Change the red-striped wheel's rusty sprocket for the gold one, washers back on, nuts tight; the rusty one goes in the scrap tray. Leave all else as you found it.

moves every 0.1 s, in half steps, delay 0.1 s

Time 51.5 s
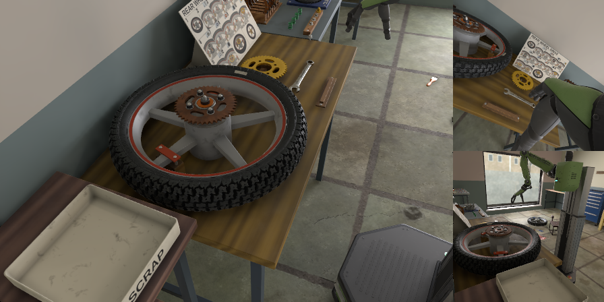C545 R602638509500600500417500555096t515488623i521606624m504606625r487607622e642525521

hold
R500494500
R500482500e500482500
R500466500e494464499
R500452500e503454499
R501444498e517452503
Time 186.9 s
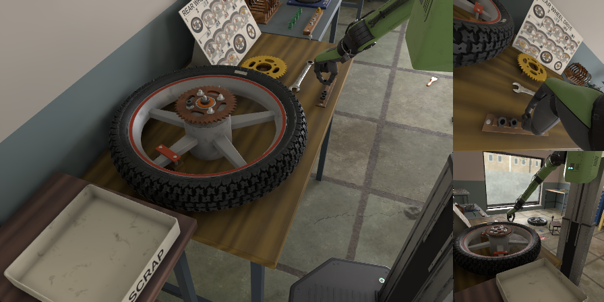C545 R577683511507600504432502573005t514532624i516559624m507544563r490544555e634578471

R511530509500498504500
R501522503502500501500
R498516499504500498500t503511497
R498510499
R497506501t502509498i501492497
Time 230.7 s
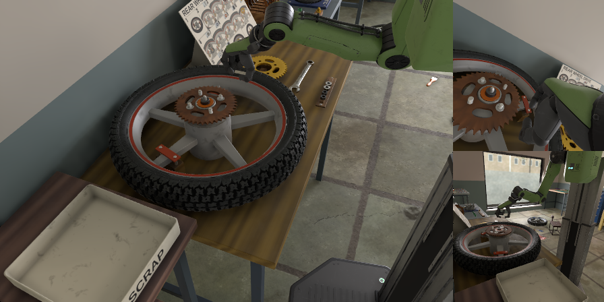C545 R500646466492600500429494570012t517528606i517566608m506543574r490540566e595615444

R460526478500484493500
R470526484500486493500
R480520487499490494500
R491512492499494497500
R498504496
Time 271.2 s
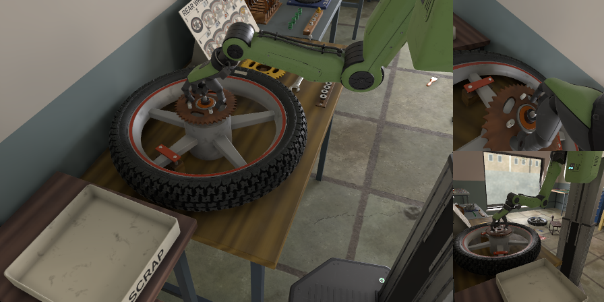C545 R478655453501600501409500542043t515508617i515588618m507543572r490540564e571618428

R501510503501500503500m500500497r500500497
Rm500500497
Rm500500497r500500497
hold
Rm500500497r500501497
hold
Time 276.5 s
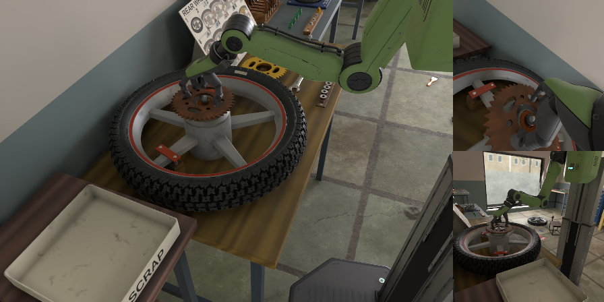C545 R478650450501600500409501542041t515512618i515591618m507545562r490543556e570618427

R502502504502500501500t500499501i500501501
R502496504t501499503i500503503
R501490506t501497506i500505505
R501488506t500496505i500506505m500500501r500499501
R502488504501500498500t499491504i500505504m500499505r500498505
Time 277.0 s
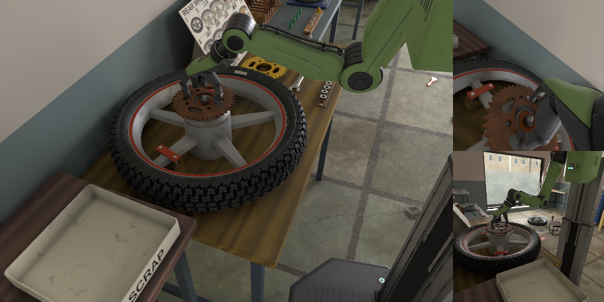C545 R478649451500600501409500542045t516510621i515594621m507545562r490543556e570618428

R502486504t501491502i500501502m500498507r500499505
R500486504501500498500t502492500i500499501m500498507r500499505
R500488504501500498500t500496499m500500506r500499505
R501492503i500499500m500500505
Ri500499500r500499503
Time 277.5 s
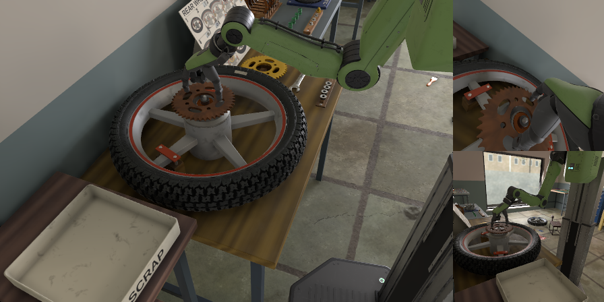C545 R478645452501600502410500543057t517499624i515597625m507543571r490541563e569617429

Rt499499500
hold
R500502500
R498508499500498500500
R497516498
R497520498500498500500
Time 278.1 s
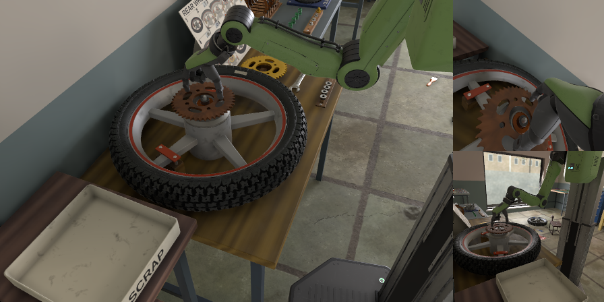C545 R478645452501600502409500542058t515497624i515596625m507543574r490540566e569617429

R498522499
R501526498
R501528498
R500518500
hold
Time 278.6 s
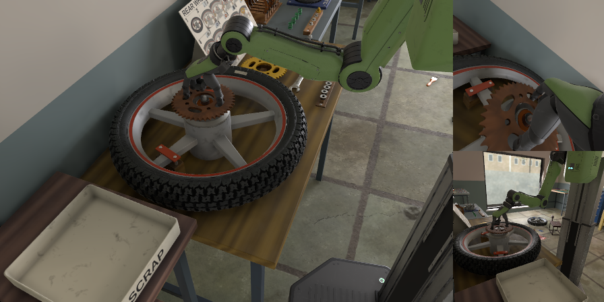C545 R478652452501600502409501541058t515497624i515596625m507543574r490540566e570618428

R500500500
Rt500506500i500495500
Rt501509497i500488492
Rt500512490i500487488
Rt501516490i500488497
R498492499501500503500t501526498i502479506m500500498r500500498
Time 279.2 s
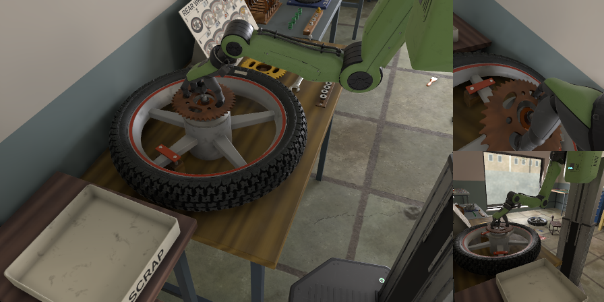C545 R478654452502600501409501541047t516505619i515589617m507543574r490540566e571618428

Rt501533502i503465504m500500497r500500497
Rt501536500i504458496m500500497
Rt503541495i504458490m500500497r500500497
Rt506546489i504464487m500500497r500500497
Rt507546489i504467488m500500497
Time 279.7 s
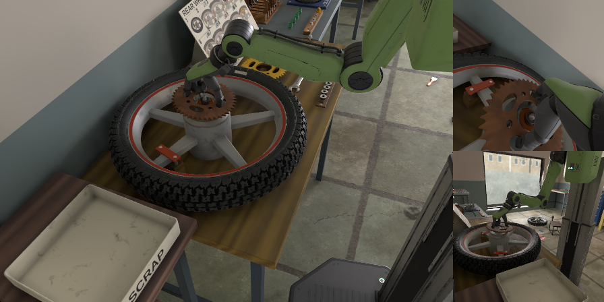C545 R478653452501600502409500541044t514502624i516579623m507543570r490540561e571618428

Ri503471491m500500497r500501497
hold
Rt503544489i503472494m500500497r500501497
hold
Rt502543489i502469494m500500497r500501498
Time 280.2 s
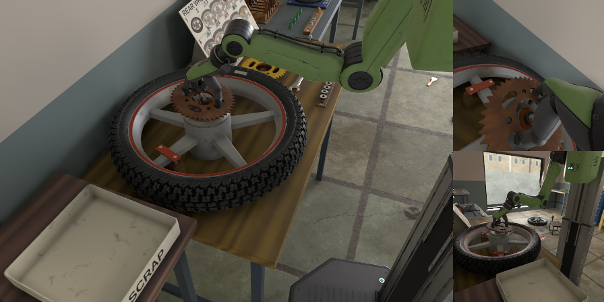C545 R478653452501600502409500541042t517506623i517581620m507544566r490541558e571618428

hold
hold
Ri503467493m500501499r500501499
R500494500
hold
hold
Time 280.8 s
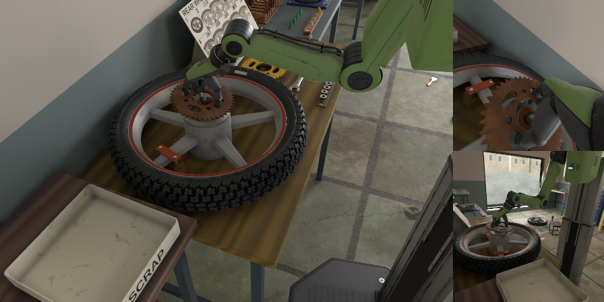C545 R478653452501600502409500541042t516506623i517582621m507544563r490543555e571618428

R501494498
hold
R501492498
R499486497
R499480497
R499476497
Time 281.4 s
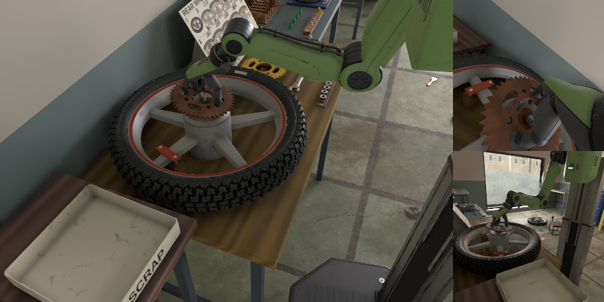C545 R477652452501600502409500541042t516506623i517582621m507544563r490543555e571618428

R501472498
R501464498501500498500
R500458500
R499458497
R499462497t504542489m500501500
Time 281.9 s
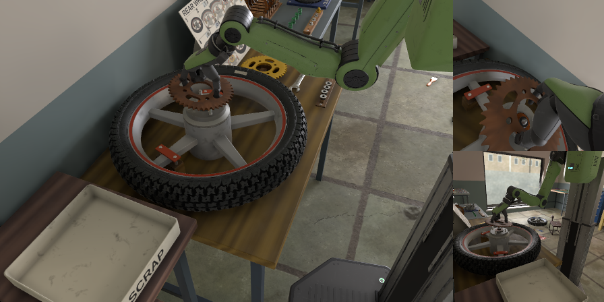C545 R477644452502600502409501541042t516506623i517582621m507544563r490543555e569617429

R501466498
R501474498502500501500
R501486498
hold
hold
hold
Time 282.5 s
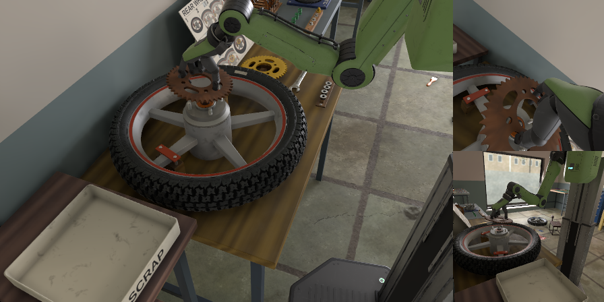C545 R477639452501600503409500541043t516506624i517582621m507545563r490543555e567616430

R501494498500500500500
R502496497
R502498497
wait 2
Rt504542488i501468493
hold
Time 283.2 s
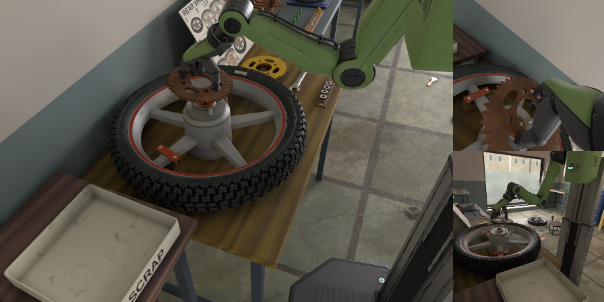C545 R477639452501600503409500541043t516506624i517582621m507545563r490543555e567617430

B500500507
B500500518
B500500532
R498494496 B500500544
B500500555
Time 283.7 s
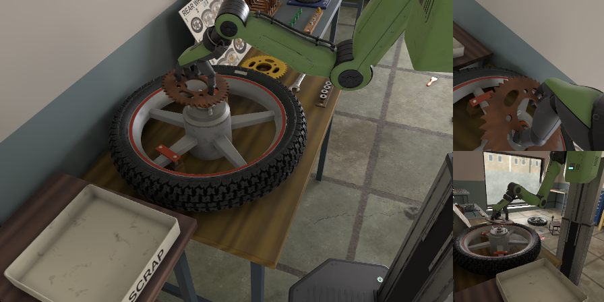C545 R474639446501600503407500537043t519507623i514583620m507545563r490543555e564617428

Rt500541489i505467494 B500500564
B500500571
R502494497 B500500575
Rt500541488i503466493 B500500577
B500500577
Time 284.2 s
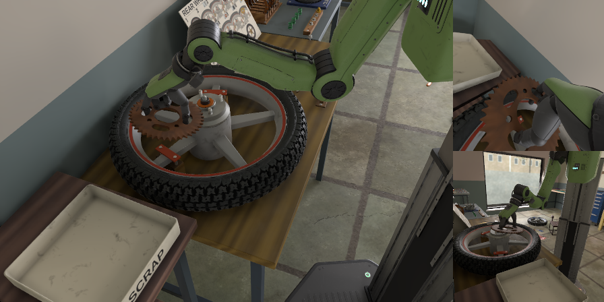C545 R456639410501600503401500511043t518507623i517583621m507545563r490543555e547617416

R501494498 B500500575
B500500571
B500500564
B500500555
B500500544
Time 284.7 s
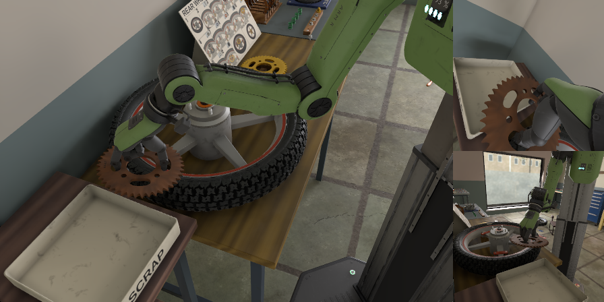C545 R450639376500600503401500487043t517507623i516583621m507545563r490543555e538616404

B500500532
R503494502 B500500519
hold
Rt500541488
hold
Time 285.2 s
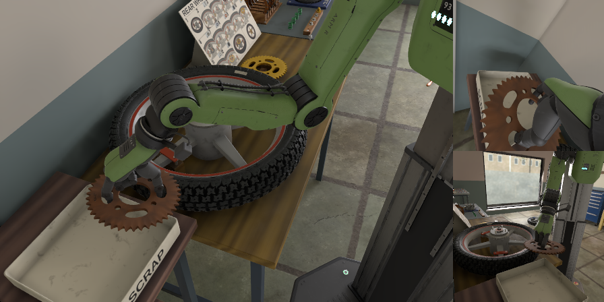C545 R450639360499600503403500477043t517507623i516583621m507545563r490543555e534617398

hold
R501496498
hold
hold
R492500497
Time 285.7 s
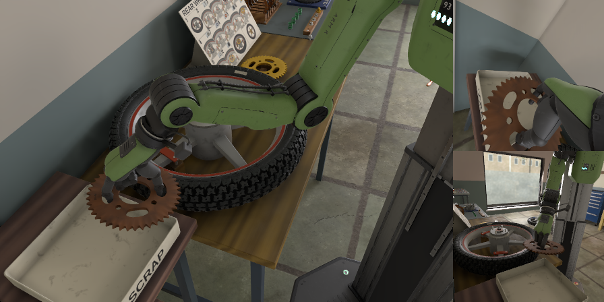C545 R449639361499600503403500477042t515507623i517584621m507545563r490543555e534617398

R479504492
R461512483498500499500
R446518476t504541488
R439524474497500501500
R437524473
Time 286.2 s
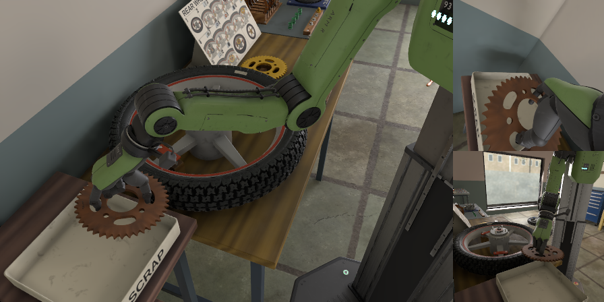C545 R440644357500600502403501477043t515507623i517584621m507545563r490543555e526613393

R439522474497500501500
R442520476497502501500
R456514480
R471506487499500502500
R487498494
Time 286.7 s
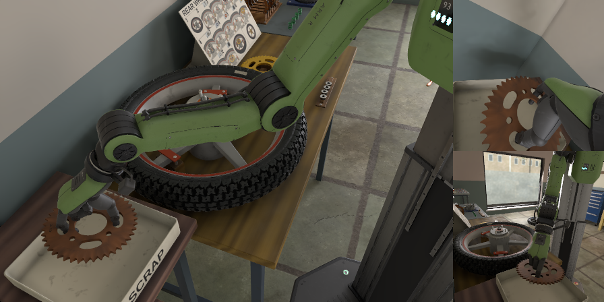C545 R426651351501600500403501477043t516507623i517583621m507545563r490543555e517607387

R498494499499500502500
hold
hold
hold
hold
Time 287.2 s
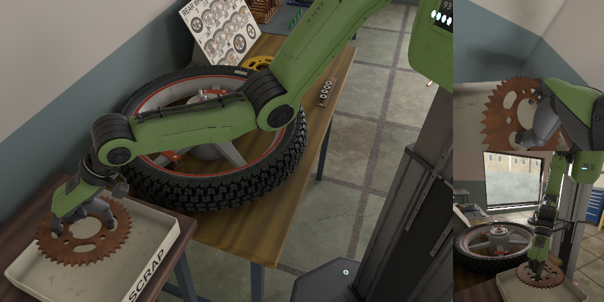C545 R424651351500600500403500477043t516507623i517584621m507545563r490543555e515606386

hold
R502492501
hold
R500494500
hold
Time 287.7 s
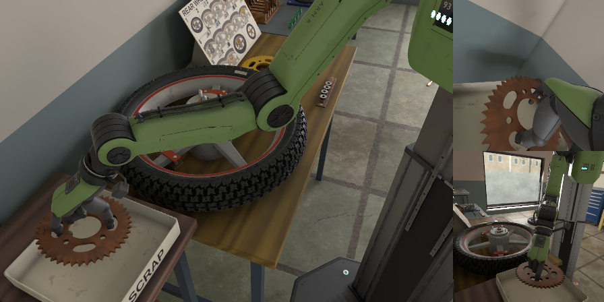C545 R424651351500600500403500477043t516507623i517584621m507545563r490543555e515606386

hold
R502508501
R502524501
R503544499500498500500
R501554498
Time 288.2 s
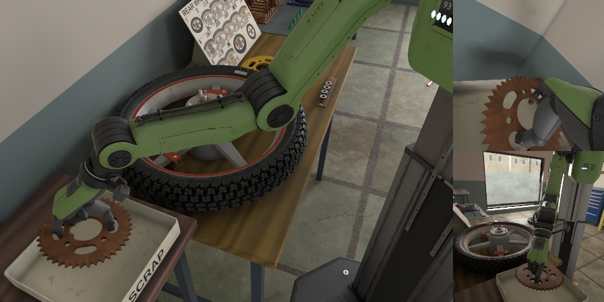C545 R424654351500600500403500477043t516507623i517583621m507545563r490543555e515606386

R501558498499498502500
R500552500499498502500
R502540501
R502526501
R503514499
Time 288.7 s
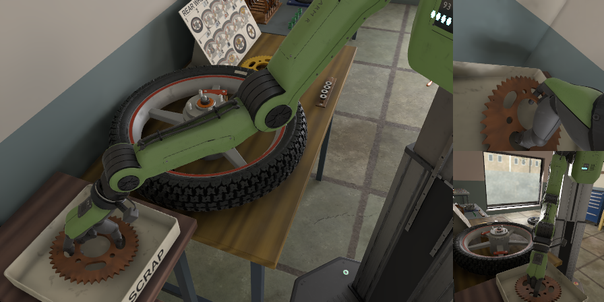C545 R424670351500600500403500476043t516507623i517584621m507545563r490543555e514605384

R503506499
hold
Rt504541488
hold
hold
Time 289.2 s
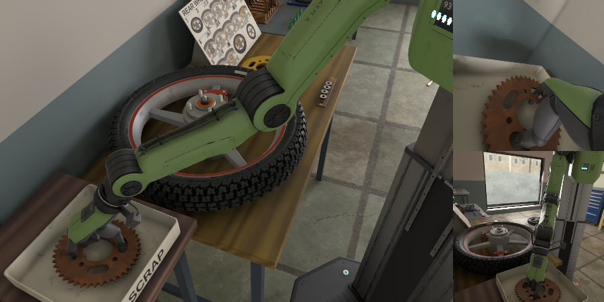C545 R424672351500600500403500476043t516507623i517583621m507545563r490543555e513604384

R500500500t502522497i501482499
Rt499500500i500499501
Rt502499501i500501503
Rt501498501i500501505
Rt502498501i500501504
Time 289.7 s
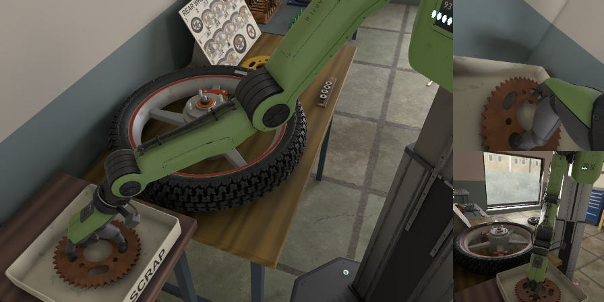C545 R424672351500600500403500476051t516501624i516589624m507545563r490543555e513604384

Rt500496501i500505502m500499503r500499503
Rt499497500i499506500m500499506r500498506
Rt499496500i499507499r500497507
Rt499498500i499506499m500500506r500498506
Ri499504499m500500505r500499505
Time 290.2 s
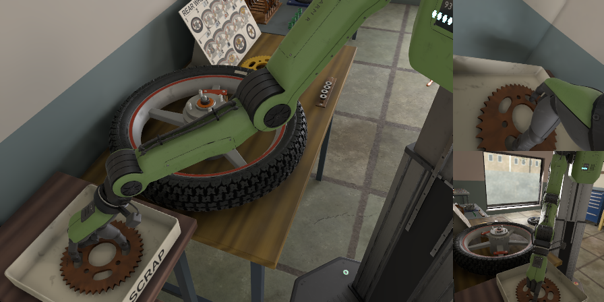C545 R424672351500600500403500476060t516496624i515597625m507544568r490540562e513604384

Ri499501500m500499505r500500503
R500498500t499499500i499500500
R500496500t499503500i500495501
R500494500t500511501i501488502m500500498r500501499
R500488500t500520502i501480502m500500497r500500497
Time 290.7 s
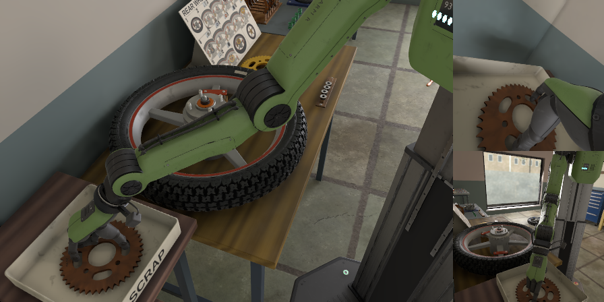C545 R424671351500600500403500476058t515497625i515596626m507543574r490540565e513604384

R500478500t500497499i500503499m500500501r500500501
R500462500t500493499i500508498
R500444500
R502428504500502500500t500497499i500503499
R506420509500504500500
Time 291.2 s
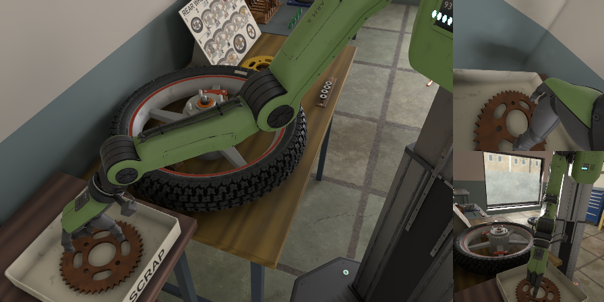C545 R424661351500600500403500476059t515496625i515597625m507543574r490540566e515606385

R519426523500508500500t500501500
R534444544499514497500
R548458563501518498500
R555464574500520500500
R558468578500524500500
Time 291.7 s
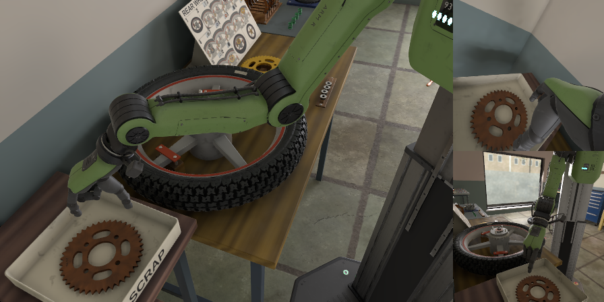C545 R432645362500600500401500487057t515497624i515596625m507543575r490540566e521610394

R559468579501526498500
R558470578501528498500
R556470577500530500500
R549474565500528500500
R538480549501522498500
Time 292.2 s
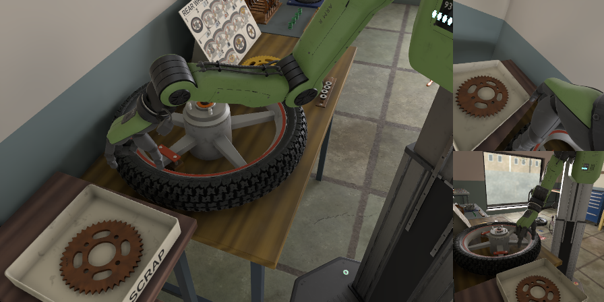C545 R448637382499600500401499512057t515497624i515596625m507543575r490540566e532614413

R522488530501514498500
R507496511
hold
hold
hold
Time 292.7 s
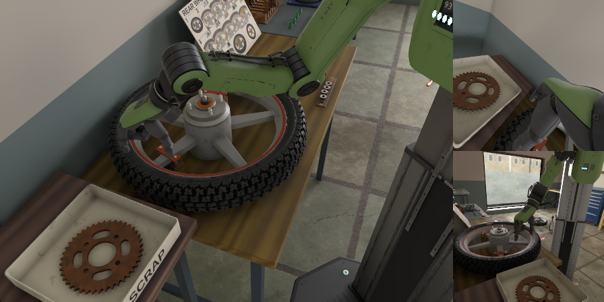C545 R452635387500600500402500521057t515497624i515596625m507543575r490540566e534613420

hold
hold
R500502500
hold
hold
hold
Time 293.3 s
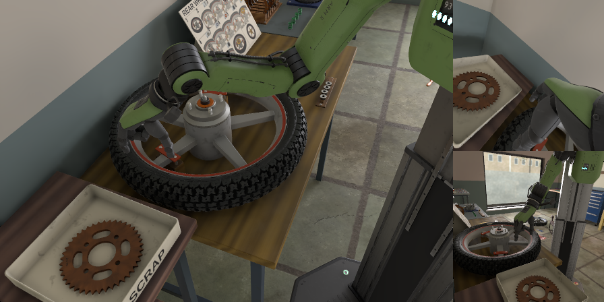C545 R452635387500600500402500520057t515497624i515596625m507543575r490540566e534613420

B497500503
B489500513
B478499528
R504496500 B466499543
B456498553
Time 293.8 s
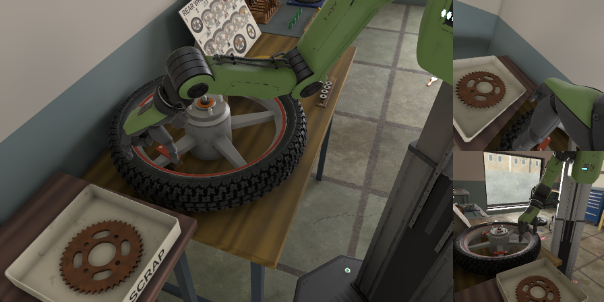C545 R456636382500600500401500515057t515497624i515596625m507543575r490540566e536613419

R506496501 B448497562
R503498499 B443496571
B440496573
B439496573
B441496571
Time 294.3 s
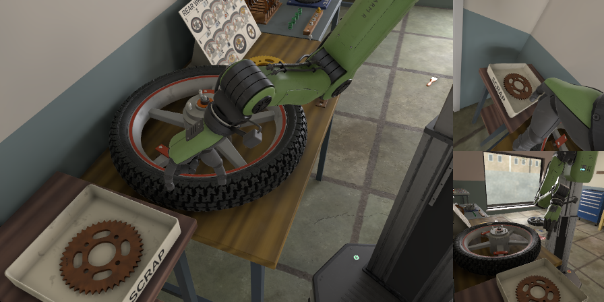C545 R481635362500600500400500490057t515497624i515596625m507543575r490540566e549613418

B445496567
B452497558
B460498547
R496502500 B471499534
B483499521
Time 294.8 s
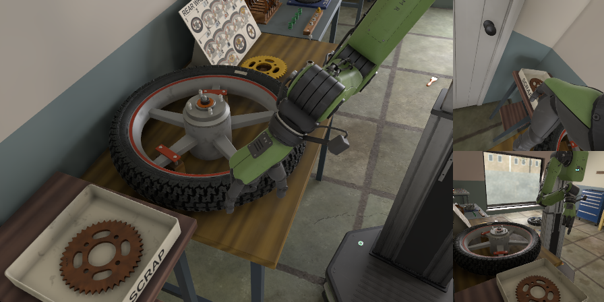C545 R508635351500600500405500469057t515497624i515596625m507543575r490540566e562613419

B493499507
R498504496 B493499492
B484500478
R501498506 B473500463
B463501450
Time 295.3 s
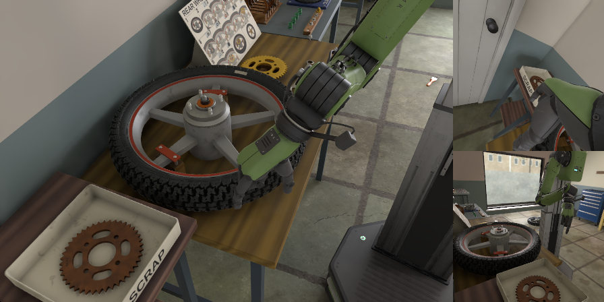C545 R510636361500600501404500472057t515497624i515596625m507543575r490540566e568613430

R507494511 B455502439
B448503430
R502500501500502500500 B444504425
B442504421
B441504421
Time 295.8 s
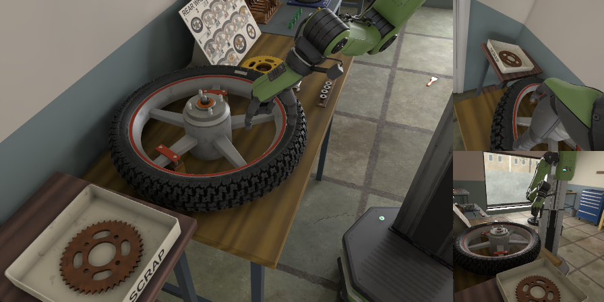C545 R520635411500600500400500494057t515497624i515596625m507543575r490540566e587613461

B443504423
B446504427
B451504434
B459503446
R496500495 B467502458
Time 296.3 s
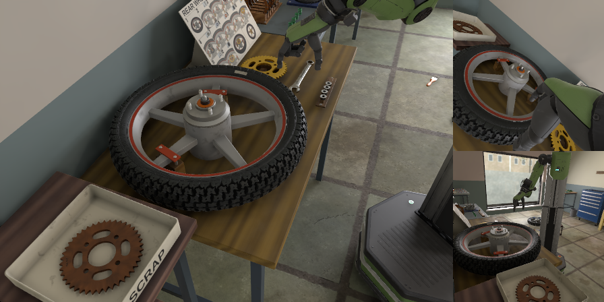C545 R545635466500600500402500521057t515497624i515596625m507543575r490540566e624613497

B477502471
R494502494 B487501484
R496502495500498500500 B499501493
B509501489
B520501474
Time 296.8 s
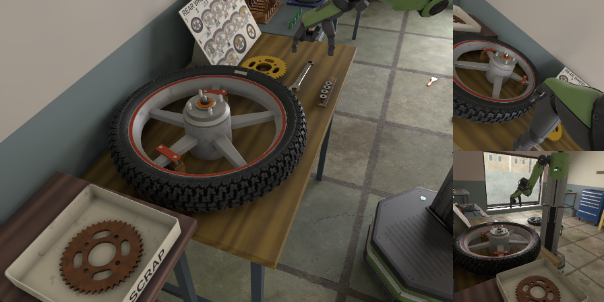C545 R554635480499600500404499527057t515497624i515596625m507543575r490540566e639613506

B529500457
R498502503 B538499444
B544498434
B550498427
R497502501500502500500 B553497422
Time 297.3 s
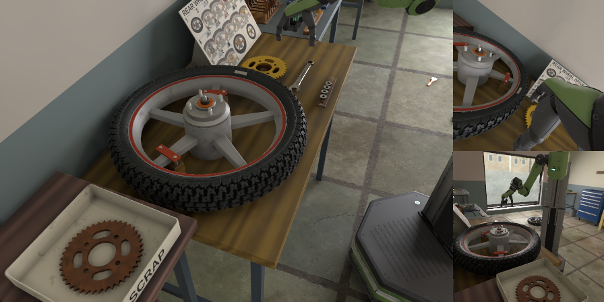C545 R543635502500600500411499546057t515497624i515596625m507543575r490540566e631613512

B555496419
B554496420
B551496425
B547497431
B541497441
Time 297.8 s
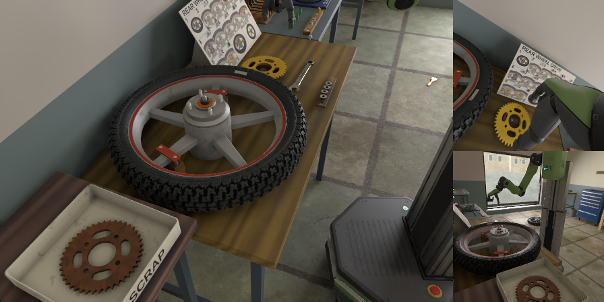C545 R536635533500600500426500567057t515497624i515596625m507543575r490540566e625613519

B533498452
B524498466
R503496499500498500500 B514499481
R502496497
hold
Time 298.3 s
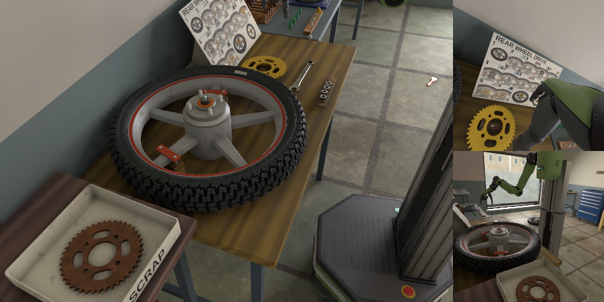C545 R536635550500600500435500576057t515497624i515596625m507543575r490540566e622613525

hold
hold
hold
R494516501500496500500
R493532500501492498500
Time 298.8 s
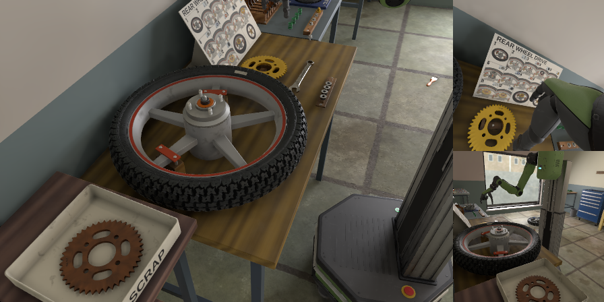C545 R535636549500600500434500575057t515497624i515596625m507543575r490540566e622613524

R491556499502486497500
R486574501504480498500
R481588500504478498500
R481594500505476496500
R484594499505476496500
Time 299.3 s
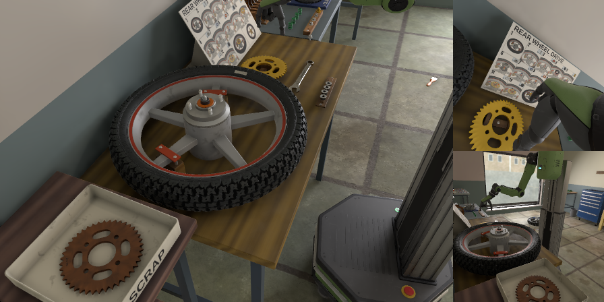C545 R532656549503600503422500563057t515497624i515596625m507543575r490540566e622616519

R484594499507476497500
R484590499507476497500
R484584499507478497500
R487564499506484499500
R492540497503490499500
